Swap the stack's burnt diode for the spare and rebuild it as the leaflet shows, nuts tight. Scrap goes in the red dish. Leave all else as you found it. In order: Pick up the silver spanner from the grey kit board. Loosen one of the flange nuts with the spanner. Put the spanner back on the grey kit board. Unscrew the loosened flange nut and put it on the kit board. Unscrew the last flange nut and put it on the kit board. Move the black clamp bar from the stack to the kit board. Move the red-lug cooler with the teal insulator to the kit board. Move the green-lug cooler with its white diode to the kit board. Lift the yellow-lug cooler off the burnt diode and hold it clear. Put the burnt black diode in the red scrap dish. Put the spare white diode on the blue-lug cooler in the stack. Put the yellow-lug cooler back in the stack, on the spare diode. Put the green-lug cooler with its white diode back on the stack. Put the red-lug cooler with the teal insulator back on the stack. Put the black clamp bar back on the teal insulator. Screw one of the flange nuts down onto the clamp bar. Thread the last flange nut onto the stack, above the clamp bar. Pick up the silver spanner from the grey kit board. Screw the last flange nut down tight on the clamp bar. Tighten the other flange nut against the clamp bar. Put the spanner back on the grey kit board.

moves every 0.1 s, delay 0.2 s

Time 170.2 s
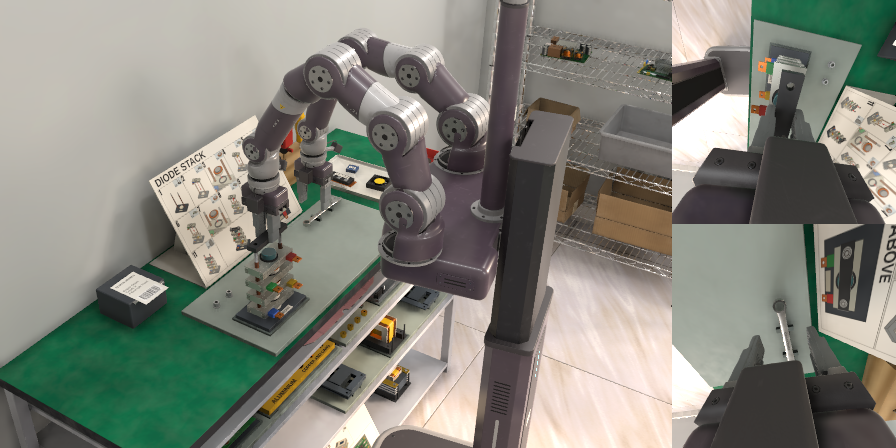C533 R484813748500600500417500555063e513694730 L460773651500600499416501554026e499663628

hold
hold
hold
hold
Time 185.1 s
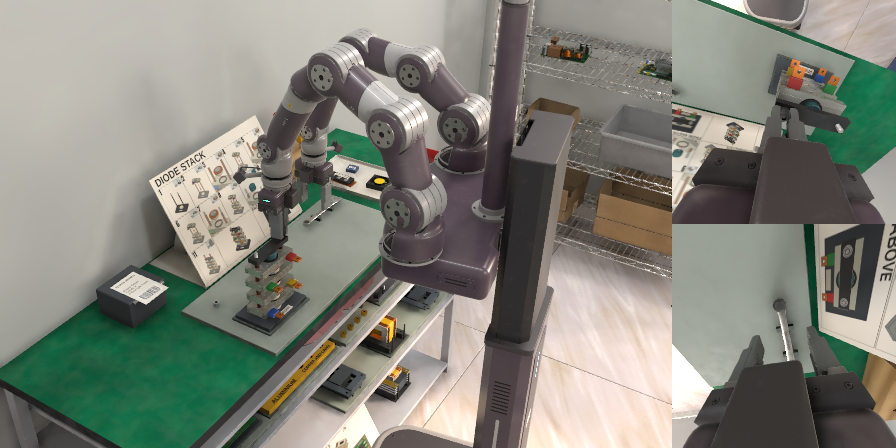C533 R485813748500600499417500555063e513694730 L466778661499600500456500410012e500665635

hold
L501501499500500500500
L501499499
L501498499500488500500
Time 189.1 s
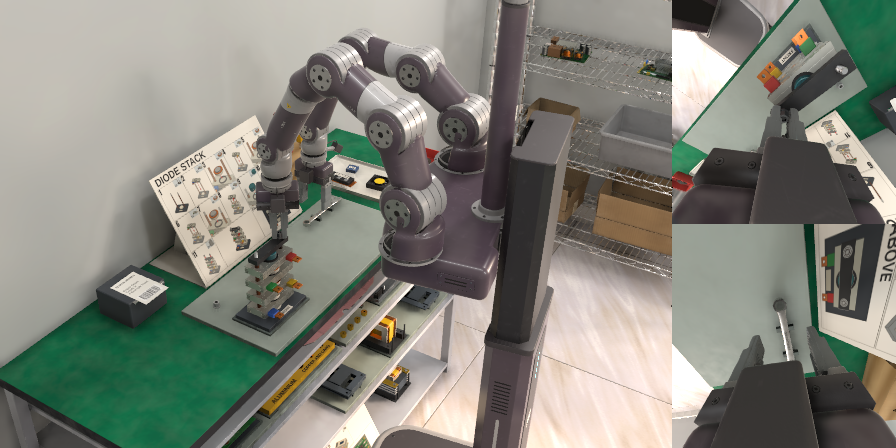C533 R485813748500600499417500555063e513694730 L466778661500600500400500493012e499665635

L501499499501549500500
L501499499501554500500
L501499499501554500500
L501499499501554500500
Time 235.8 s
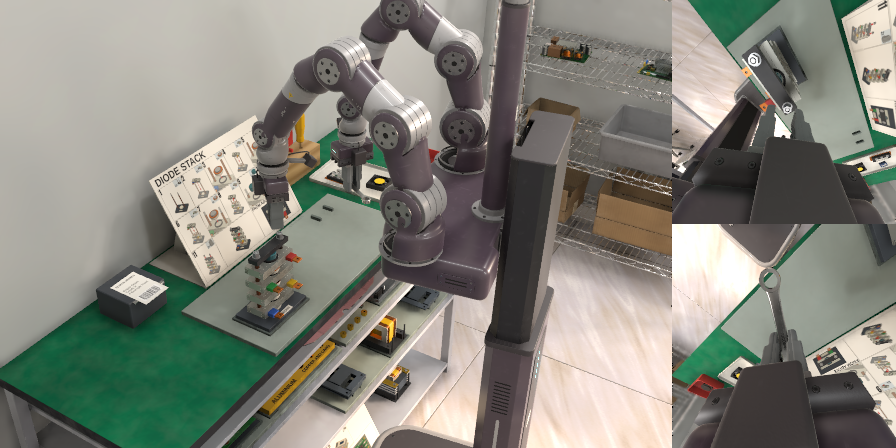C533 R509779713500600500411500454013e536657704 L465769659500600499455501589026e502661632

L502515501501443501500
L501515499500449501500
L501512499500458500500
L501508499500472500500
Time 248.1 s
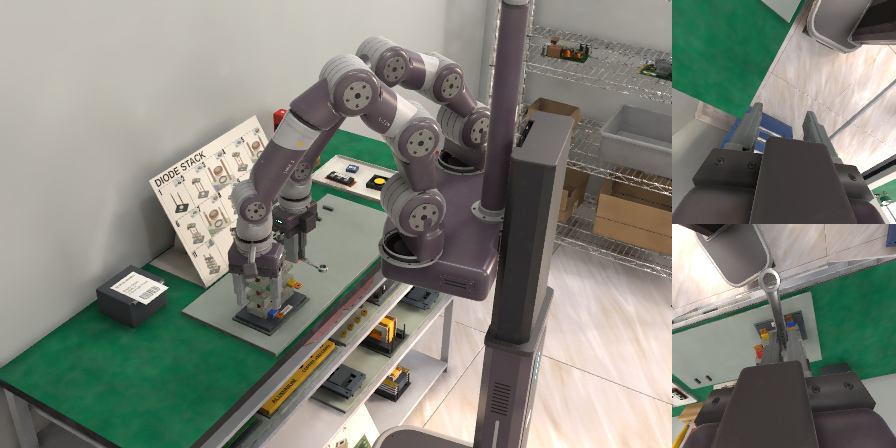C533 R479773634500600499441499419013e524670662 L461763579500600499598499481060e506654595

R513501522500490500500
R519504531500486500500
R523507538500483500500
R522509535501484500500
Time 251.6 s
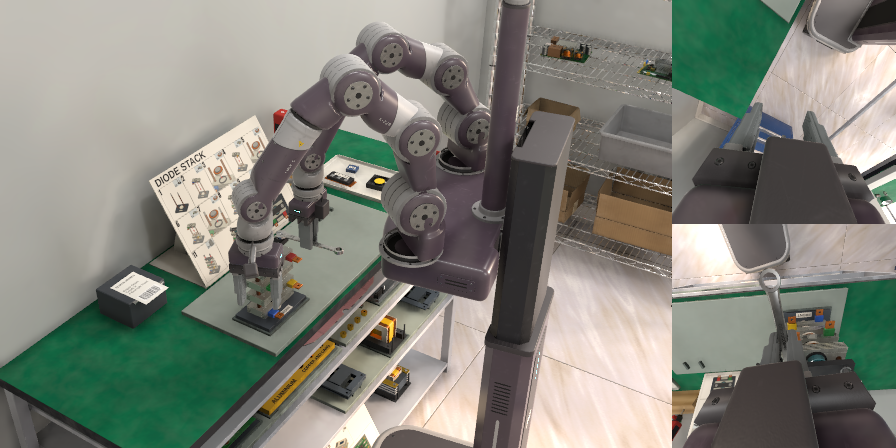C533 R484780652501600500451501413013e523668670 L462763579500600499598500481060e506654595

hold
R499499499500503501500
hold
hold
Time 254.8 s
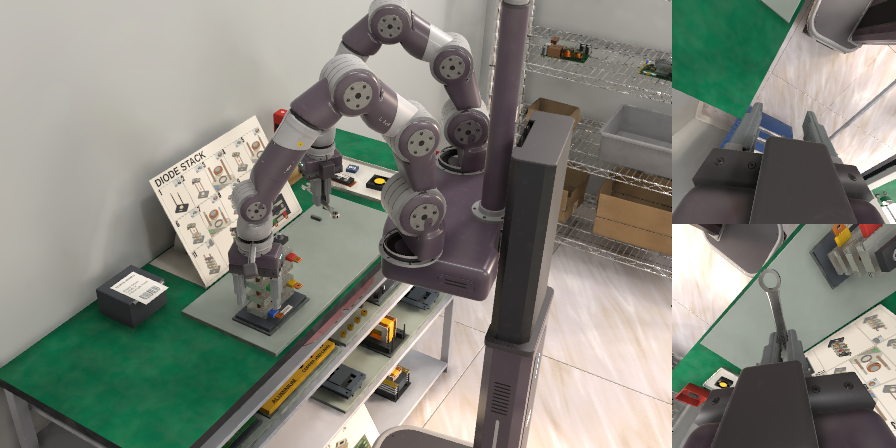C533 R490778699500600499407500463013e527663698 L461763579500600500598500481060e506654594

R501526552501522500500
R501529550501522500500
R502531548502522501500
R502532548502521501500
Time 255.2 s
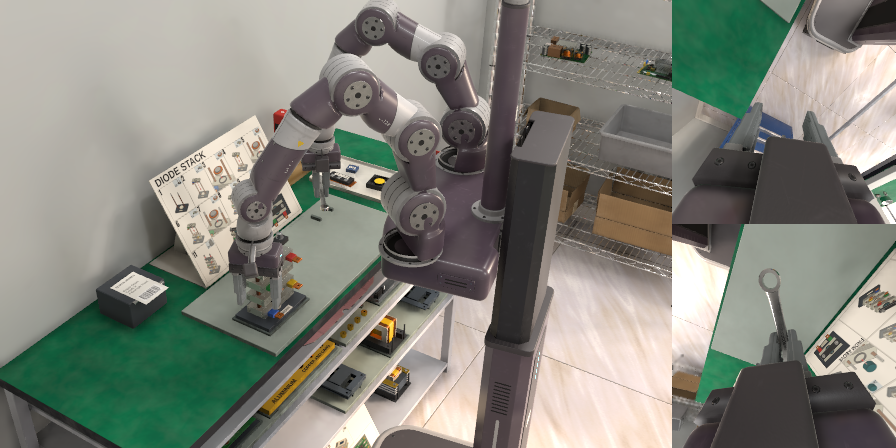C533 R490789721501600499400501496013e521672713 L461763579500600500598500481060e506654594

R501533548501521500500
R501534547501522500500
R501537544501522500500
R501539539501521501500
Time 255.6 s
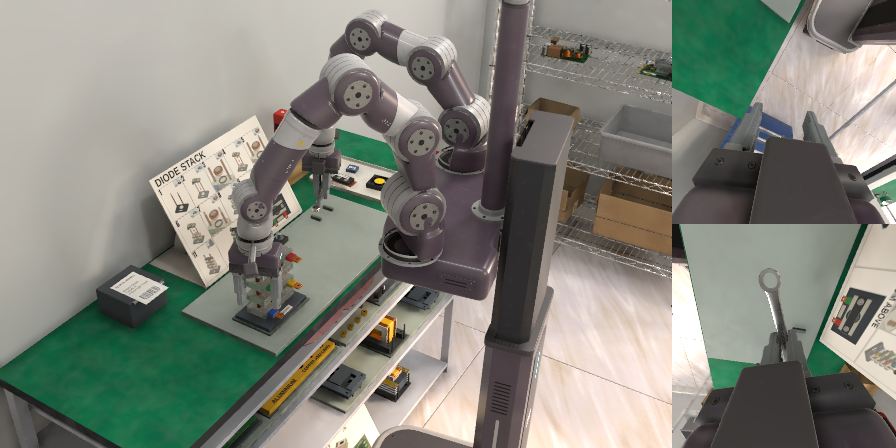C533 R490803741501600499404501527013e517685727 L462763579500600499598500481060e506654594

R501538526501517501500
R501534513501512500500
R501525504501506500500
R501515500
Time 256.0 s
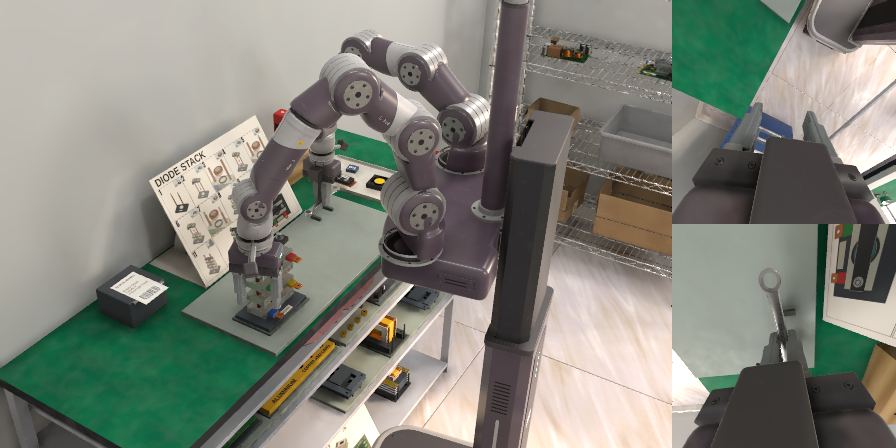C533 R490819755500600499415501553013e515701736 L461763579500600499598500481060e506654594

R501507500
hold
hold
hold
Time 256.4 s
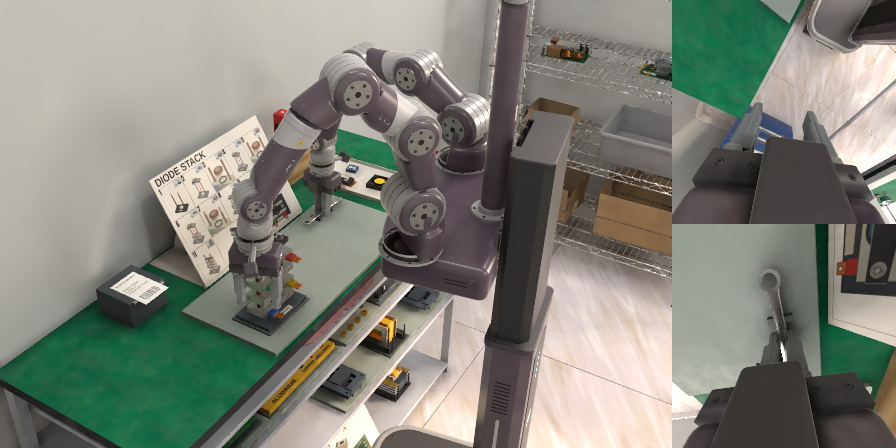C533 R490825756501600500417501555013e515705737 L462763579500600499598500481060e506654594

R501500499500500500532
hold
hold
hold
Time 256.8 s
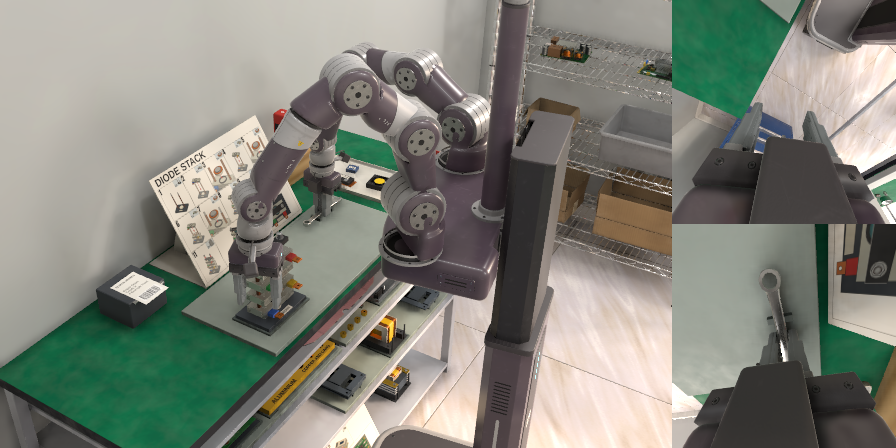C533 R490825756501600500417501555045e515705737 L461763579500600499598500481060e506654594

hold
hold
R500493500
R500483500
R505470497
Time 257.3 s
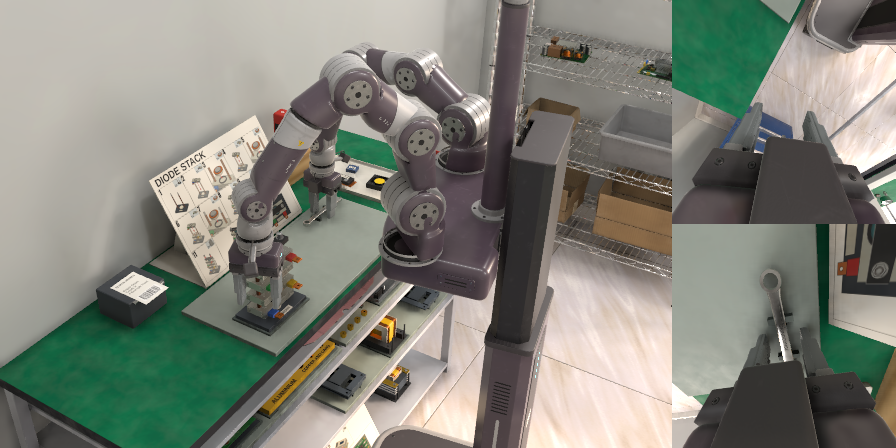C533 R490824756501600500417501555045e515704737 L461763579500600499598500481060e506654594

R512458493
R518452488
R524452483
R528455480
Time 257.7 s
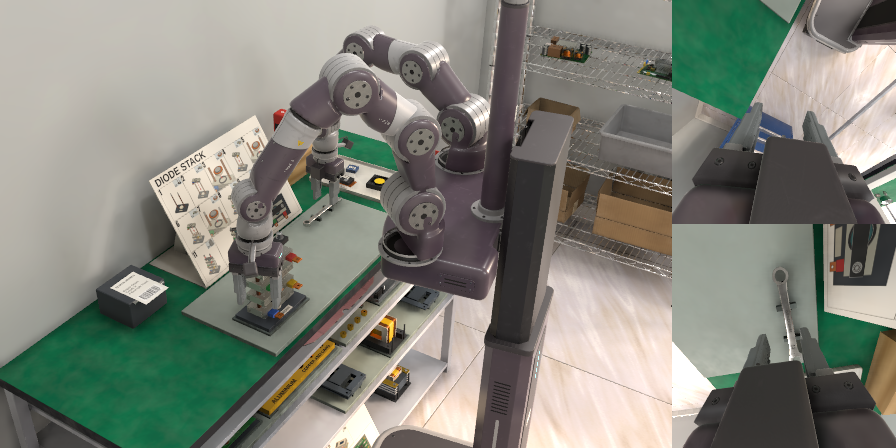C533 R494808753500600500417500555045e520689733 L461763579500600499598499481060e506654594

R529457480
R525463483
R519473487
R512484492
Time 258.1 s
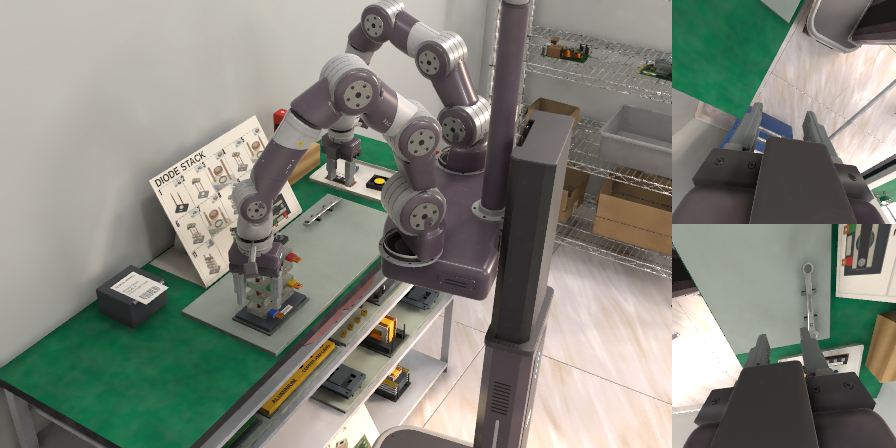C533 R505790745500600501417499555045e530671726 L462763579500600499598500481060e506654594

R506493497
hold
hold
hold
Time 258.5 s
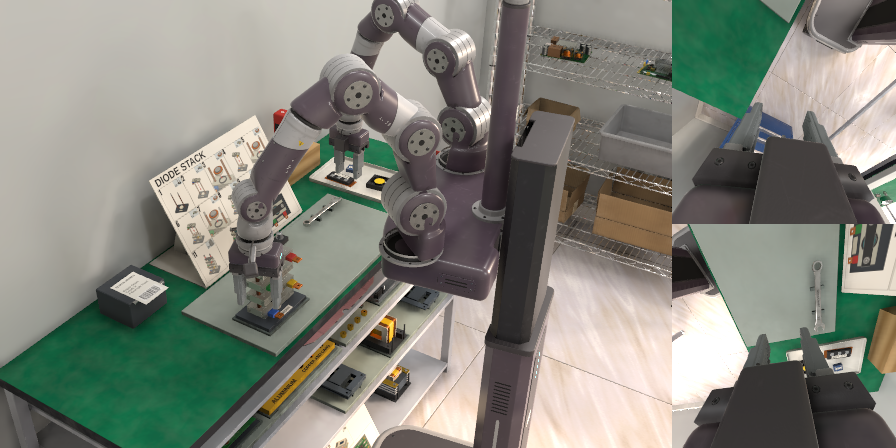C533 R508786743500600500417500555045e533667724 L461763579500600499598500481060e506654594

R501499499
hold
hold
hold
hold
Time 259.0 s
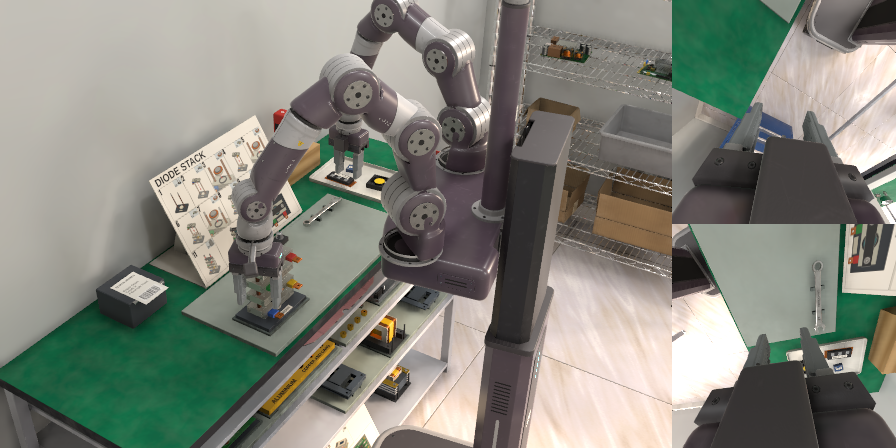C533 R508786743501600500417501555045e533667724 L461763579500600499598500481060e506654594

hold
hold
hold
hold
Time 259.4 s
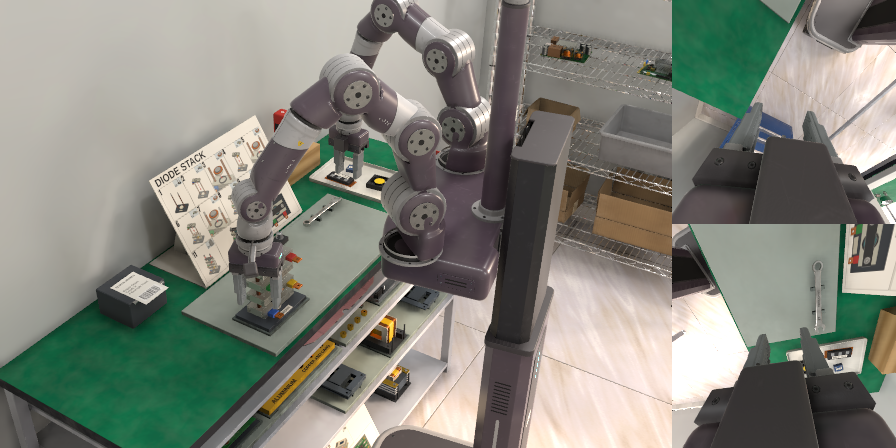C533 R508786743501600500417501555045e533667724 L461763579500600499598500481060e506654594

hold
hold
hold
hold
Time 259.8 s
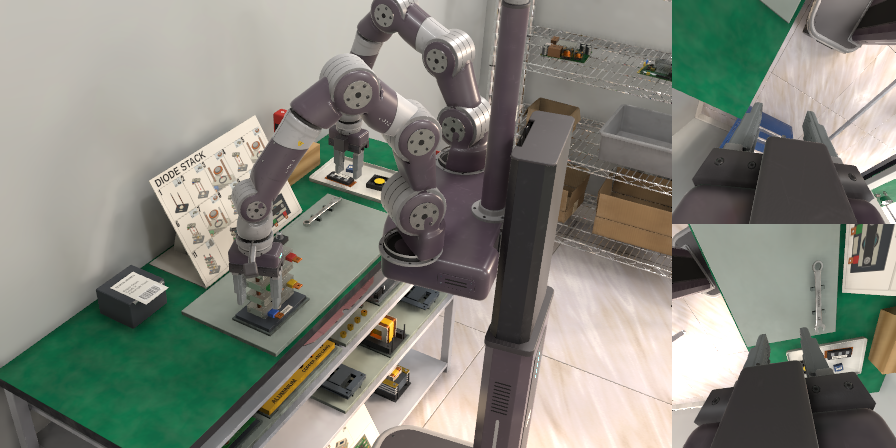C533 R508786743501600500417501555045e533667724 L461763579500600499598500481060e506654594

done
